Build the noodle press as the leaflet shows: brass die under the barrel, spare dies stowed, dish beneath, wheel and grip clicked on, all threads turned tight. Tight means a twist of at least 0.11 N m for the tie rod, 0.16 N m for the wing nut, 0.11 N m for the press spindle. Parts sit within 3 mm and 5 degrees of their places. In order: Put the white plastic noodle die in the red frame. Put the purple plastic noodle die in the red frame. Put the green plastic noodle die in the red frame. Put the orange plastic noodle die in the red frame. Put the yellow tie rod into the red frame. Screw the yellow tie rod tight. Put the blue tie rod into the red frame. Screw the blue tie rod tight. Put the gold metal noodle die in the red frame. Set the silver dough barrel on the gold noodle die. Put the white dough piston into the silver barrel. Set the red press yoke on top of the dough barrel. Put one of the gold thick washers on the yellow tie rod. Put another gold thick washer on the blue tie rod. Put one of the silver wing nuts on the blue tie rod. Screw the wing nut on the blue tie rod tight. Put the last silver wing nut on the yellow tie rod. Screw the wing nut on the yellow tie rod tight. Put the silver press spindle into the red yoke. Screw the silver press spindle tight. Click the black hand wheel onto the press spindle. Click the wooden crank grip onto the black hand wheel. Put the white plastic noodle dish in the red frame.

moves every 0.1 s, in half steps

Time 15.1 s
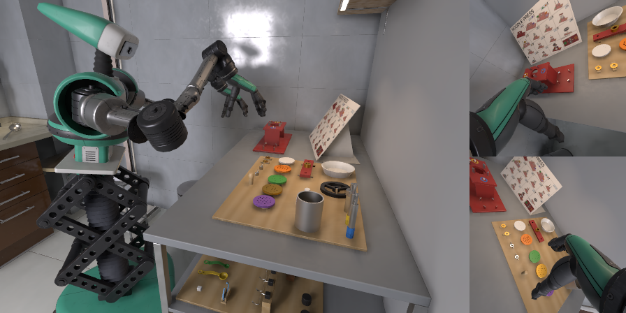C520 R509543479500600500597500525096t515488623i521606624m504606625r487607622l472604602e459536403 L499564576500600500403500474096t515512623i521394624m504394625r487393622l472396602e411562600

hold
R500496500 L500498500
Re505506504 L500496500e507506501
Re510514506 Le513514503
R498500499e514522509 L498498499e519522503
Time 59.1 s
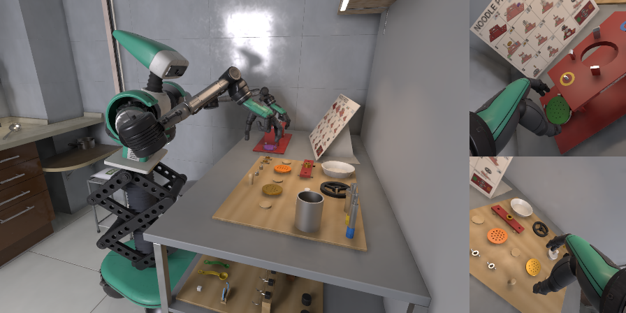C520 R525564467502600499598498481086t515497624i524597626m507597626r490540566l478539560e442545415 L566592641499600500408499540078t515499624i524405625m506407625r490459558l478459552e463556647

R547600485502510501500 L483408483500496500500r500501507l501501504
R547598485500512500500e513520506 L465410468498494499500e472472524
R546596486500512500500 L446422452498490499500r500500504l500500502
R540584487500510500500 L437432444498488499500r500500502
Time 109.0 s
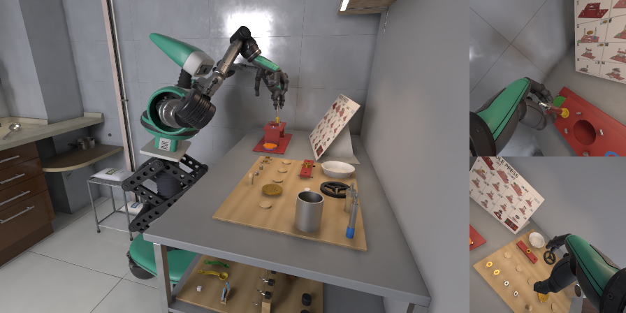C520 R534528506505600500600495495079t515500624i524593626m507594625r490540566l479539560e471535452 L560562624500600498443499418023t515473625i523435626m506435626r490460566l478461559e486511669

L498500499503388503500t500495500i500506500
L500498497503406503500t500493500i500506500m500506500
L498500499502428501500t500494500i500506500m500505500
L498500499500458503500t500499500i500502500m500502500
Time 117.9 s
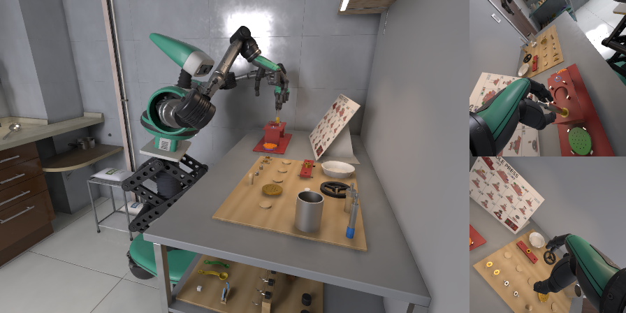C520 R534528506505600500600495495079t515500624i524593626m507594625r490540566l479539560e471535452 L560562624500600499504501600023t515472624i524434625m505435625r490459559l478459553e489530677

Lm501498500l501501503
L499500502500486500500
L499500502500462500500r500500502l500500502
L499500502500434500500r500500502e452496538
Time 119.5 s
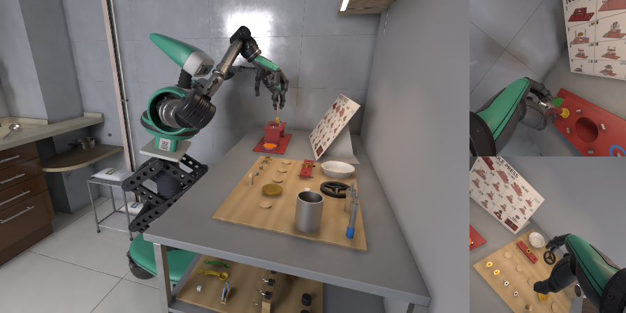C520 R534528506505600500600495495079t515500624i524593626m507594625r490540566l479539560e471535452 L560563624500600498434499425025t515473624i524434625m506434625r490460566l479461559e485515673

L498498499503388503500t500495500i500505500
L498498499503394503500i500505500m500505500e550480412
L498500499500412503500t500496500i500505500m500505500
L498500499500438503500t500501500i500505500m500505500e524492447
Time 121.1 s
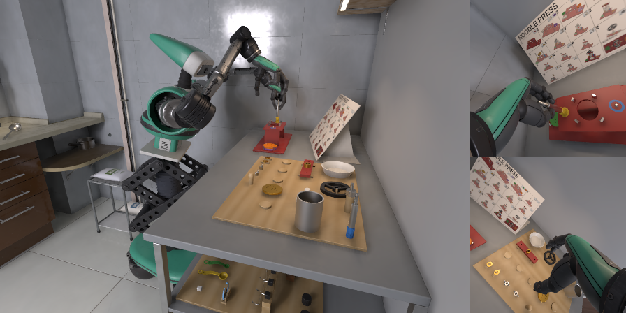C520 R534528506505600500600495495079t515500624i524593626m507594625r490540566l479539560e471535452 L560563624499600500400499505007t516465624i524442625m505444624r490459558l479460552e476521684

L500500500500610500500t500482493i497510496r500499499l500499499e481542529
L500500500500608500500
L500500500498608499500
L499500502497608500500r499499499l500499499
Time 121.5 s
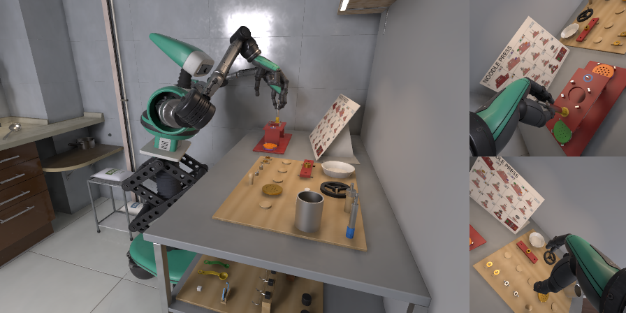C520 R534528506505600500600495495079t515500624i524593626m507594625r490540566l479539560e471535452 L560562624499600500432499573007t515465624i523442625m505444624r490458557l478459551e475528687

L500500500497608500500e547506472
L500500500500606500500
L498500499498590499500
L498500499498568499500
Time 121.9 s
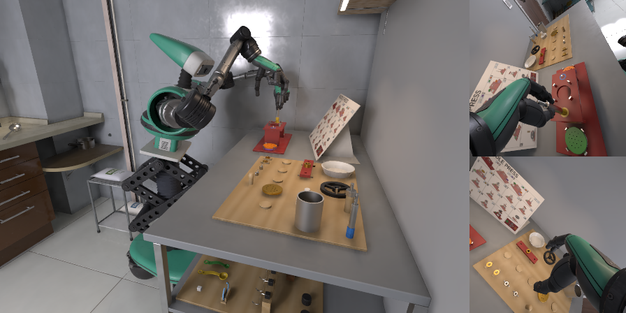C520 R534528506505600500600495495079t515500624i524593626m507594625r490540566l479539560e471535452 L561563624500600499493501600007t515465624i523442625m505444624r490458556l478458551e486530680

L498500499500538500500
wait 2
Lt500483494m500506498r500499500
Lt500492497i499505498m500503499
Lt501500500i500499500m500499500r500501500
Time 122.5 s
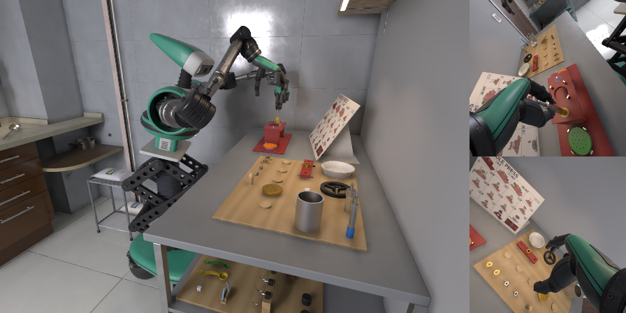C520 R534528506505600500600495495079t515500624i524593626m507594625r490540566l479539560e471535452 L561563624500600499504501600007t515465624i523442625m505444624r490457556l478458551e489530677

Lt500501500r500501500
Lt500501500i500498500m500498500
Lt500501500i500498500m500497500
Lt500502500i500496500m500496500
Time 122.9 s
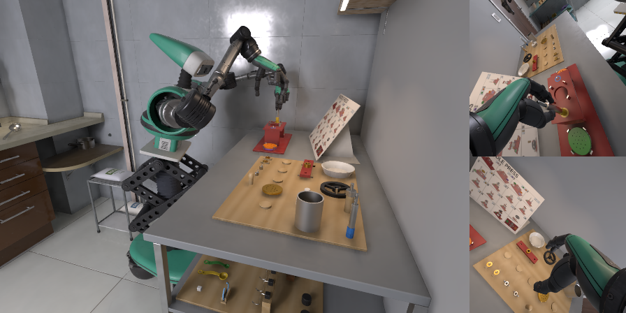C520 R534528506505600500600495495079t515500624i524593626m507594625r490540566l479539560e471535452 L560563624500600500504500600013t515468624i524439625m505441624r490458556l478458551e489530677

L499498502t500506500i500494500m500492501r500502502l500501501
Lt500506500i500495500m501493501r500501506l501502505
Lt500503500r500501506l500502504
Ll501502504
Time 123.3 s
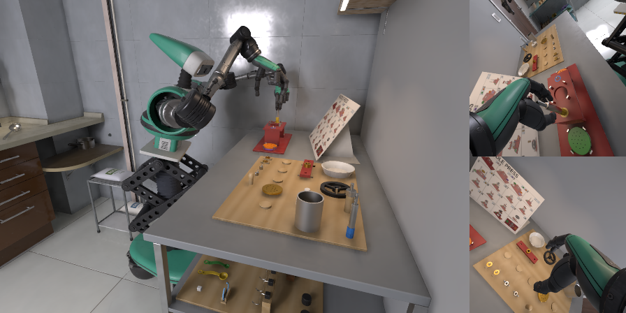C520 R534528506505600500600495495079t515500624i524593626m507594625r490540566l479539560e471535452 L560562624500600500504500600025t515473624i524434625m506434625r490460562l478460555e489530677

L500500500500486500500r500500502l501501504
L500500500500460500500r500500502l501500504e472496524
L499500502500430500500r500500502
L499498502500408500500r500500502e437490544
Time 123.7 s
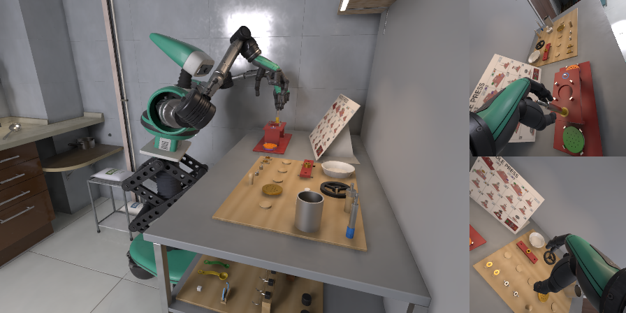C520 R534528506505600500600495495079t515500624i524593626m507594625r490540566l479539560e471535452 L560563624499600500469500595024t515473624i524434625m506433625r490460564l479461559e484530681

L497498500500396500500r500500502
L498496499500392497500
L498498499500392497500
L500498497498394499500e482472500
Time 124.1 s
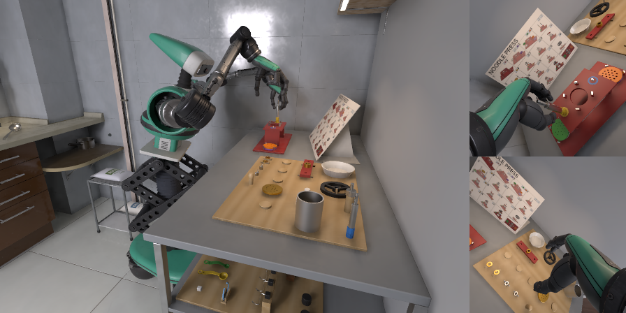C520 R534528506505600500600495495079t515500624i524593626m507594625r490540566l479539560e471535452 L560563624499600499412500548024t515473624i524434625m506433625r490460566l479461559e474528687

L500498500500394500500
L500498500503390500500
L500498500503388500500e540462458
L501498498501388498500
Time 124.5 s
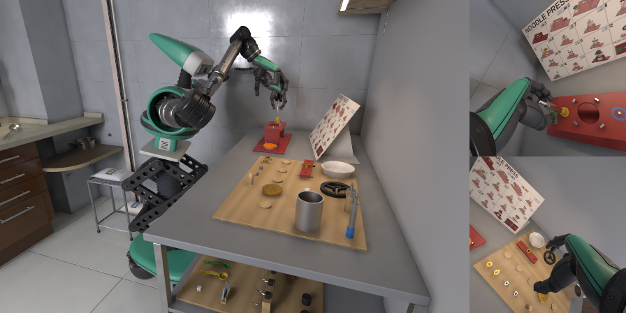C520 R534528506505600500600495495079t515500624i524593626m507594625r490540566l479539560e471535452 L560563624499600499404499473024t515473624i524434625m506433625r490460566l479461559e477520682

L501498498502388501500e558454428
L500500500502388501500
L500498500503388503500t500496500i500505500m500504500e559464411
L498500499503388503500
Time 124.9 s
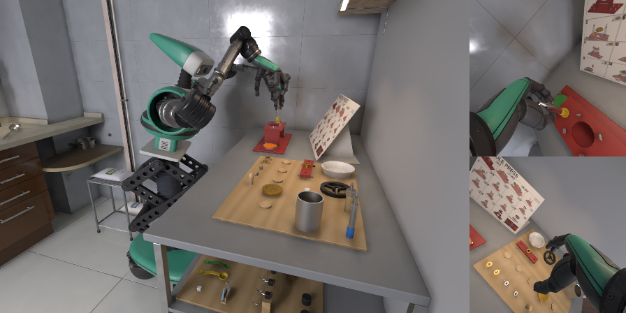C520 R534528506505600500600495495079t515500624i524593626m507594625r490540566l479539560e471535452 L560563624500600498452499412020t515471624i524436625m506436625r490460566l479461559e488512668

L498498499503396503500t500496500i500505500m500504500e551488417
L498500499502414501500t500497500i500505500m500504500e536488429
L498498499502442501500t500499500i500505500m500504500e519484446
L498498499502472501500t500502500m500504500
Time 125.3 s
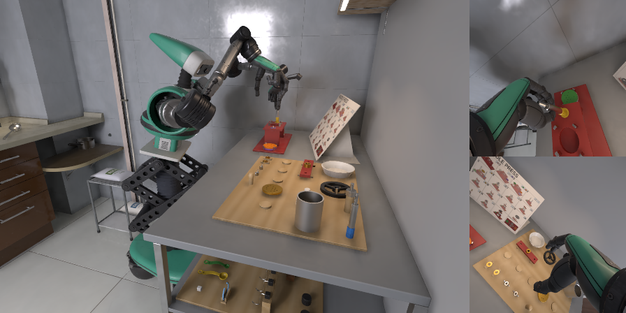C520 R534528506505600500600495495079t515500624i524593626m507594625r490540566l479539560e471535452 L560563624500600500504500400013t515469624i524442626m506441625r490460566l479461559e496509653

L499498502502504501500t500497499m500501499
L499500502500536500500t501490497i499504498m500502498r500500498l500500498
L499500502500564500500t501487497i499505498m500503498r500500497e470494545
L499500502500588500500t501491498i499504498m500502499r500500497l501500497
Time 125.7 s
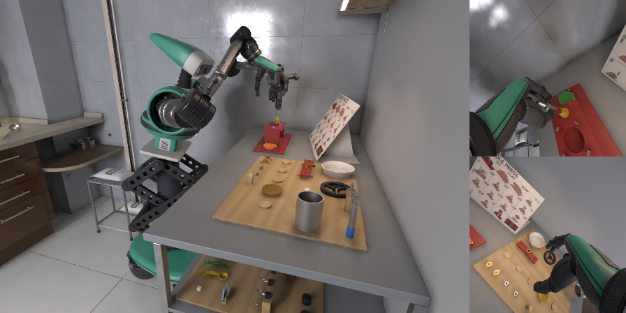C520 R534528506505600500600495495079t515500624i524593626m507594625r490540566l479539560e471535452 L560563624500600500474500404009t515467624i524443625m506443623r490460564l479461558e493508657

L499498502500604500500t501490497i499505498m500502499r500500497
L499498502500612500500t501488496i499507497m500503499r500500497l501499498
L499498502500612500500t500486495i498508497m500504498r500500497l500500498
L499498502498612499500t500485495i498509497m500505498r500500497l500500498
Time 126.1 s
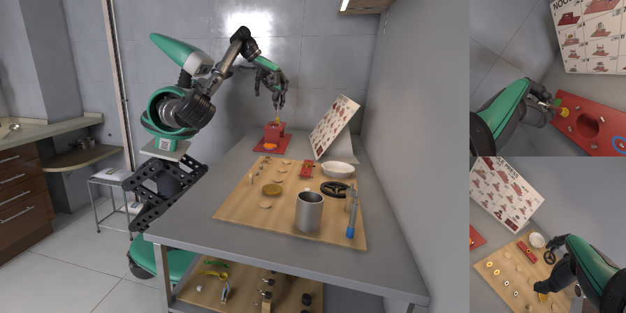C520 R534528506505600500600495495079t515500624i524593626m507594625r490540566l479539560e471535452 L560563624499600500414499450008t516466623i523442625m506443623r490460560l479460555e483514674

L499500502498612499500t500483494i498510496m500506497l500500498e444552573
L499500502498614499500r500499497l500499498
L499500502498612499500t500482494i498511496m499507497l500499498
L500500503498610499500m499508497
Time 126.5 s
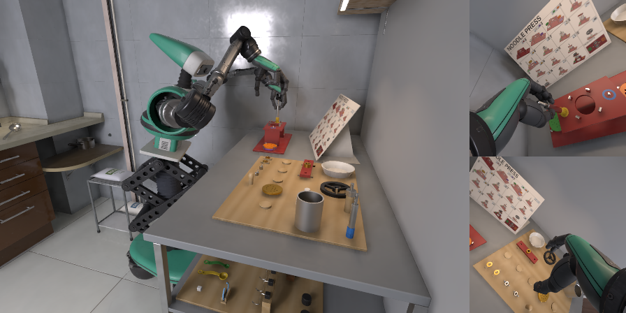C520 R534528506505600500600495495079t515500624i524593626m507594625r490540566l479539560e471535452 L560563624499600500404499526007t515465623i524442625m506442624r490459557l479459552e474524686

L500500503498608499500
L502500501498606499500r500499499l500499499e514520499
L502500501498606499500
L500500500500610500500
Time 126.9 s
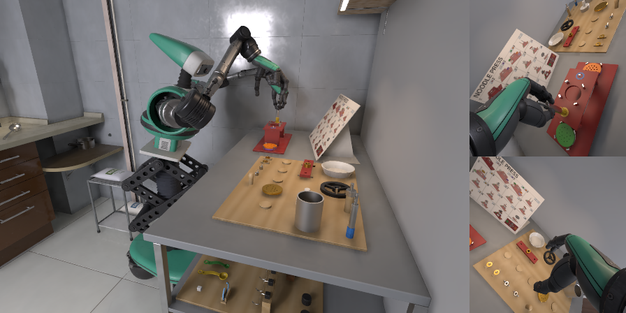C520 R534528506505600500600495495079t515500624i524593626m507594625r490540566l479539560e471535452 L560563624500600500448500585007t515465624i524443625m506443624r490458556l478458551e477529686

L500500500500606500500r499498499
L500500500497590500500e554500457
L500500500497566500500
L500500500499536502500
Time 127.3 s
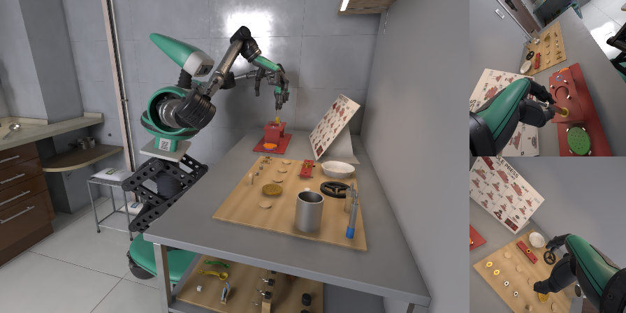C520 R534528506505600500600495495079t515500624i524593626m507594625r490540566l479539560e471535452 L560563624500600499502501600007t515465624i524443625m506443624r490457556l478458551e488530678

Lt500486495i498510497m500507497
Lt500485495
Lt500490496i498508497m500505497
hold
Lt500489496m500505498
Li499507497
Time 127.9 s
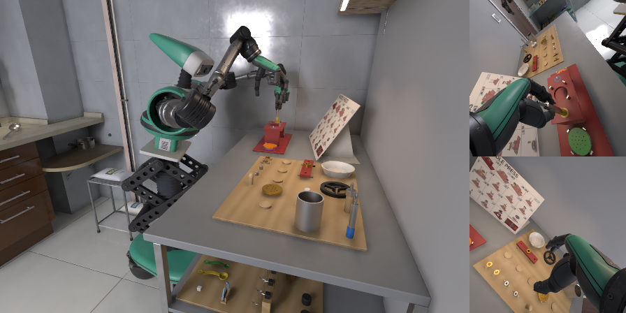C520 R534528506505600500600495495079t515500624i524593626m507594625r490540566l479539560e471535452 L560563624499600499504501600008t515466623i524443625m506443624r490457556l478458551e489530677

L499502502
hold
Lt500488496
Lt500486495m500506497
hold
Lt500494498i499503499m500503499
Lt500501500i500499500m500500501
Lt500501500m500499500
Lt500502500i500499500m500498500
Lt500502500i500498500m500498500
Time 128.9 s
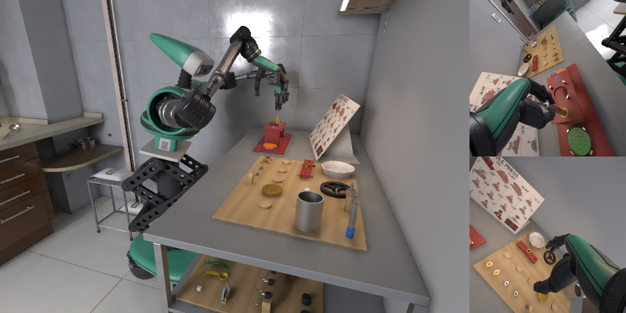C520 R534528506505600500600495495079t515500624i524593626m507594625r490540566l479539560e471535452 L560563624499600499504501600011t515467623i524442625m506441624r490457556l478458551e489530677

Lt500504500i500496500m500496500
L500498500t500504500i500492500m500493500r500502504l500502504
Lt500503501m500494501l500501503
Lt500502501r500502506l501502505
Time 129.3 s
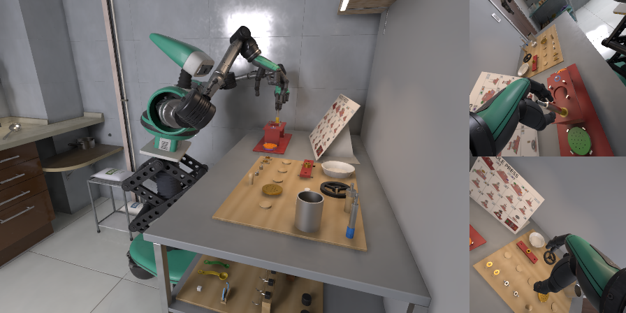C520 R534528506505600500600495495079t515500624i524593626m507594625r490540566l479539560e471535452 L560563624499600499504501600022t514472624i524434625m506434624r490459559l478460554e489530677

Ll501500503
L500500500501482498500r500500504l500500503
L500500500501458498500i499500500r500500502l500500502
L499498502500428500500m501500500r500500502
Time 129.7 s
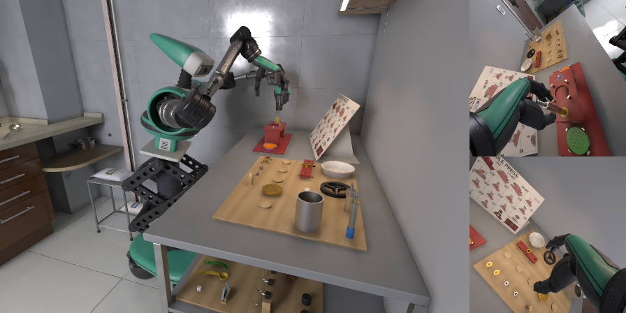C520 R534528506505600500600495495079t515500624i524593626m507594625r490540566l479539560e471535452 L561563624500600500491500600025t514473624i524433625m506434625r490459564l478460558e486530680

L499498502500404500500r500500502l501500501e436494545
L497498500498394499500l501500501
L498498499498394499500
L498498499498394499500e466480513
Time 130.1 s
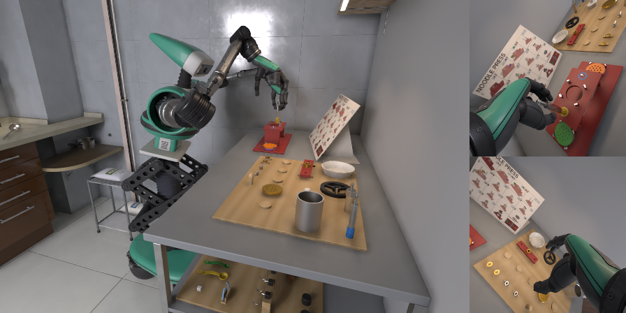C520 R534528506505600500600495495079t515500624i524593626m507594625r490540566l479539560e471535452 L560563624499600500428499570025t514473624i523433625m507434625r490459566l479461559e475529687

L500498500500394500500
L498498499500392500500
L498498499501390498500e520450467
L500498500503388500500e539452454
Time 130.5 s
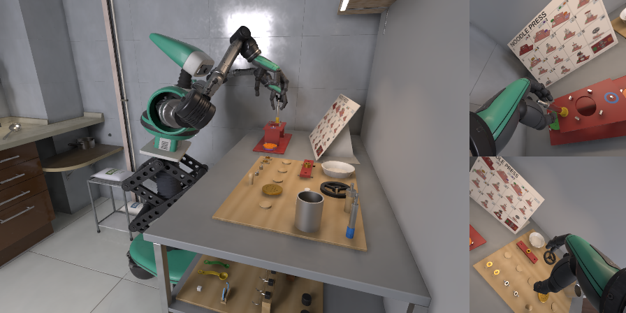C520 R534528506505600500600495495079t515500624i524593626m507594625r490540566l479539560e471535452 L560563624499600499400499500025t514473624i523433625m507434625r490459566l479461559e475522685

L500498500503388500500
L501500498502388501500
L501498498502388501500
L500500500502386501500t501495500i500504500m500505500
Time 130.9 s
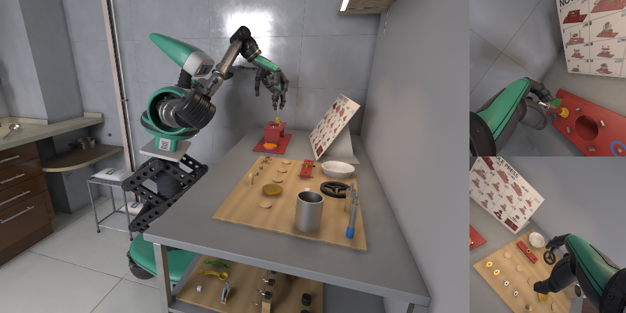C520 R534528506505600500600495495079t515500624i524593626m507594625r490540566l479539560e471535452 L560563624500600498430499429025t514473624i523433625m507434625r490459566l479461559e486514672

L497500500503386503500e557478410
L498500499503398503500t500495500i500504500m500505500
L498498499503418503500t500501500i500504500m500505500e532482428
L498500499500444503500t500501500i500504500m500505500
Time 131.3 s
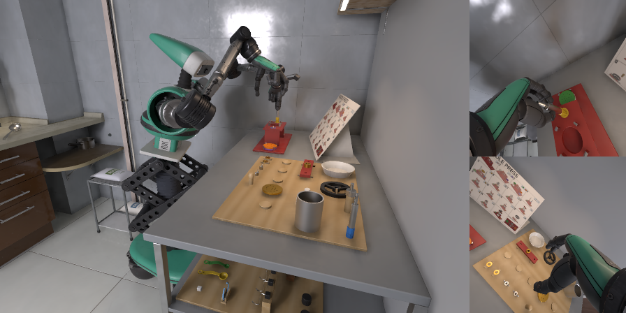C520 R534528506505600500600495495079t515500624i524593626m507594625r490540566l479539560e471535452 L560563624500600500493500400015t515469625i523438625m507440625r490459566l479461559e495511656

Li500504500
L499500502500508500500t500499500m500501500
L499498502500538500500t501493499m499502499e481490523
L500498500500566500500t502486496i499504498m499505497r500500497l500500498
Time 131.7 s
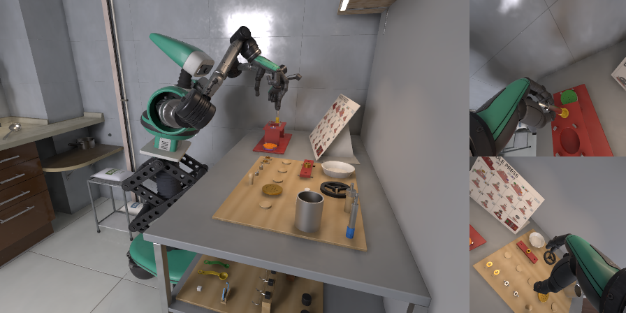C520 R534528506505600500600495495079t515500624i524593626m507594625r490540566l479539560e471535452 L560563624500600499493499400012t515469625i523442625m506443625r490459566l479461559e495509655

L499500502500592500500t502480493i499507497m499509496
L499500502500606500500t501480493i499508497m500509496r500500497l501500497
L500498503500610500500t500482493r500500497
L500498503500612500500t500481493i498509497m500509496l501499498
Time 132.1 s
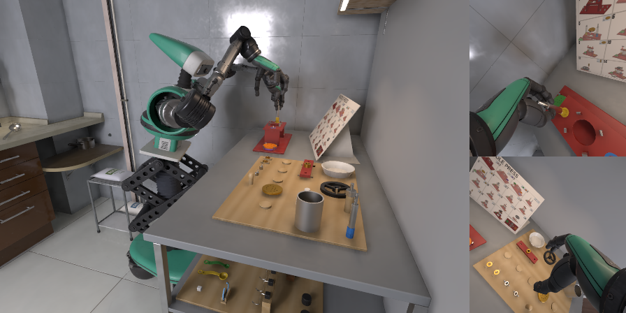C520 R534528506505600500600495495079t515500624i524593626m507594625r490540566l479539560e471535452 L560563624499600500430499428008t517466624i524442625m506444625r490459562l479460556e486512670

L500498500498612499500t499481493r500500497l500500498e443548580
L500498500498612499500t497481493m499508496l500500498
L500498500498612499500t495481493i498510496m499507497r500499497l500500498
L500500500498610499500
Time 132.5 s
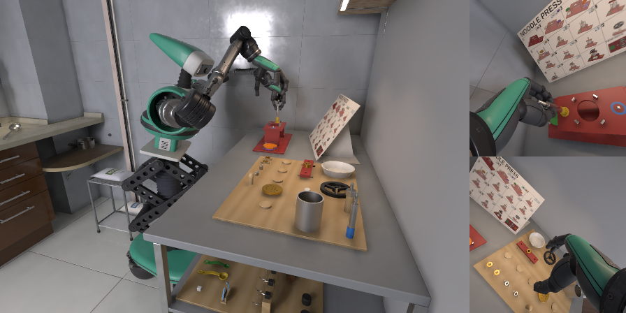C520 R534528507505600500600495496079t515500624i524593626m507594625r490540566l479539560e471535452 L560563624499600500400499500005t521464624i523441625m506448624r490459559l479460553e476523685

L501498498498608499500t492483493i498513495m500504497r500499498l500499498e484536523
L501498498498606499500t490484494m500503498r500499498
L501498498498606499500t488485494m501501499l500499499
L500498497500608500500
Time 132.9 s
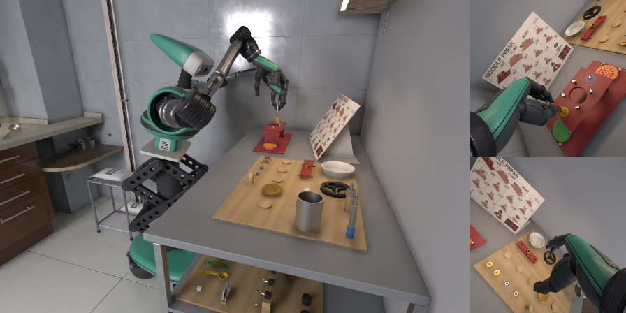C520 R534528507505600500600495495079t515500624i524593626m507594625r490540566l479539560e471535452 L560563624499600500427499568001t523462623i524440625m505451622r490458556l478459551e475530687

L500498497500610500500t486486494i498514495m501499501r499499499e550504469
L498498496500606500500m500497501
L495498493500590500500
L493498496500564500500t503491498i497515495m500503499
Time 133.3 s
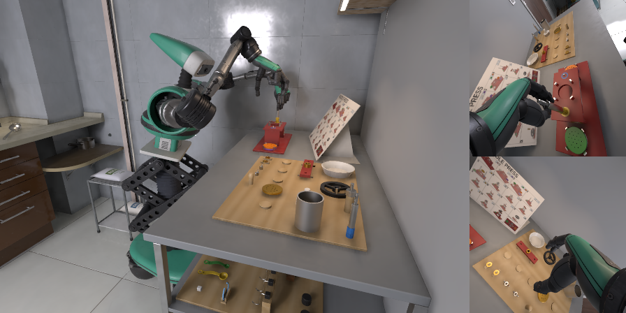C520 R534528506505600500600495495079t515500624i524593626m507594625r490540566l479539560e471535452 L561563623500600499490501599000t507460622i524442625m506448623r489457556l478459551e487531680

L492498501502534501500t509488497i498510497
L493498505502512501500
L493500505t509490497i499508497m500504498
Lt508494499i499507498m500502499
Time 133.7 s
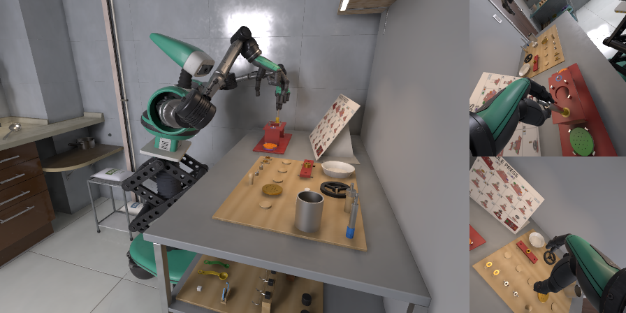C520 R534528506505600500600495495079t515500624i524593626m507594625r490540566l479539560e471535452 L561563623501600498504502600001t508461623i524442626m507448624r489457556l478459551e489531677

Lt504496500i499504499
Lt501499500i500501500m500501500
Lt500500499i500499500m500499500
Lt500501500i500499500m500499500
Lt501502500i499498500m500498500
Lt501503500i499498499m500497499
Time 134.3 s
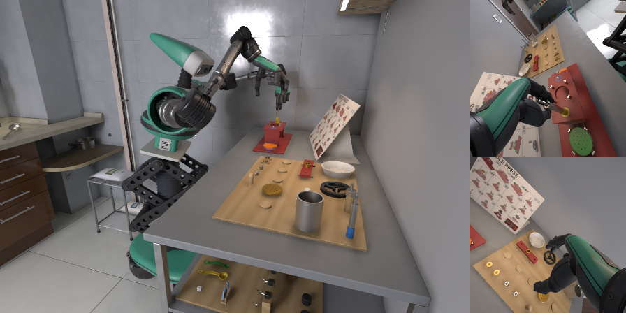C520 R534528506505600500600495495079t515500624i524593626m507594625r490540566l479539560e471535452 L561563624500600498504502600005t507462623i524439626m506447624r489457556l478459551e489531677

Lt503509500i500493499m500488500r500501502l500501502
Lt505511501i500492499m500483500r500501504l501503503
Lt505508502i500495500m500484501r501503505l501502505
Lt504504501i500499500m500495501r500501506
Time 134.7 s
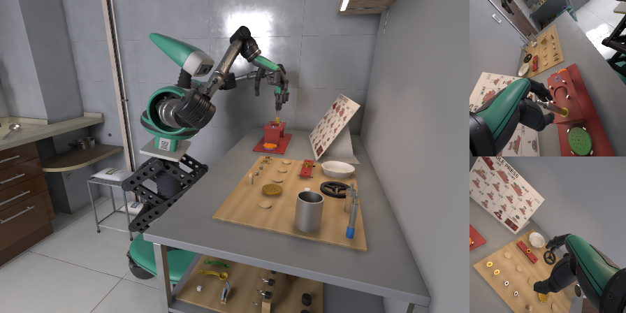C520 R534528506505600500600495495079t515500624i524593626m507594625r490540566l479539560e471535452 L560563624500600499504501600027t512473624i523432625m506430624r490459560l478461555e489531677

L500500500502492501500m500501501
L500500500500474506500t502501500m500503500r500499503l500500502e484492510
L502498501498450512500m500502500r500500502
L502498504494420523500r500500502l501500502
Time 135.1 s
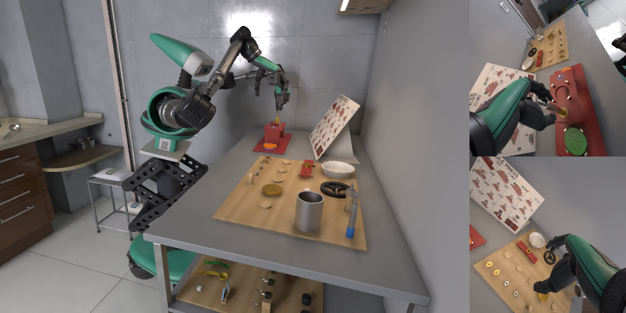C520 R534528506505600500600495495079t515500624i524593626m507594625r490540566l479539560e471535452 L561563624496600499486501599028t515474624i524432625m506431625r490459564l478461558e487530679

L503500505489406532500
L503500505483418530500e465500526
L503500505479434525500l500500501
L500500506479442522500
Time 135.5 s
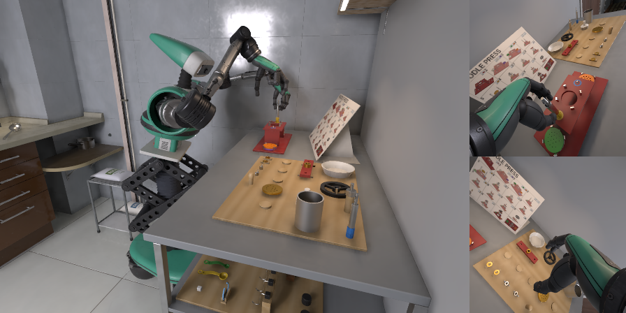C520 R534528506505600500600495495079t515500624i524593626m507594625r490540566l479539560e471535452 L561563624480596481434501575028t515474624i524432625m506432625r490459566l479461559e480531685

L499502507476444522500
L499502507470444520500
L498502509467444517500
L496502507466444516500
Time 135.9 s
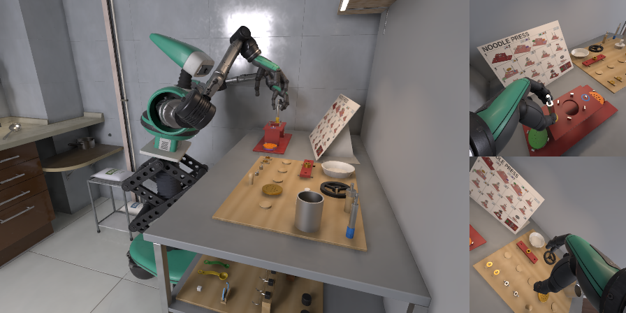C520 R534528506505600500600495495079t515500624i524593626m507594625r490540566l479539560e471535452 L561563625480587455410501543028t515474624i524432625m506432625r490459566l479461560e472535690

L496502507466444513500
L495504506465448510500
L493504505471458507500t500496500i500504500m500504500
L496502502482476503500
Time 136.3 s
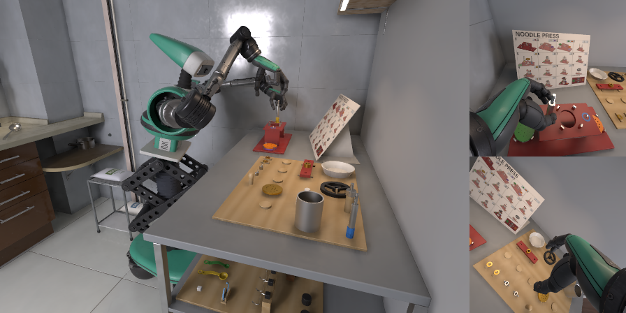C520 R534528506505600500600495495079t515500624i524593626m507594625r490540566l479539560e471535452 L560564625495572431400500508026t515474624i524433625m506433625r490459566l479461560e462541695

Lt500496500i500504500m500505500
L500500500500500500500t500496500i500504500m500505500
Li500504500m500505500
Lt500497500i500505500m500505500
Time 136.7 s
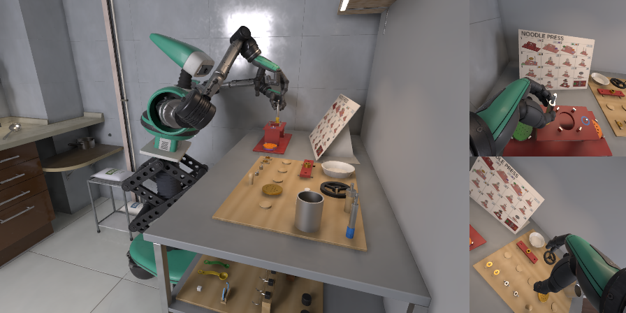C520 R534528506505600500600495495079t515500624i524593626m507594625r490540566l479539560e471535452 L560564625497570429400500504015t515468624i524438625m506439625r490459566l479461560e461542696

Lt500496500i500505500m500504500
Lt500496500i500499500m500499500
Lt500498499i500502499m500502499
Lt501492497i499506498m499505497r500500498l500500498
Lt501486495i498510497m499509496r500500497l501500497
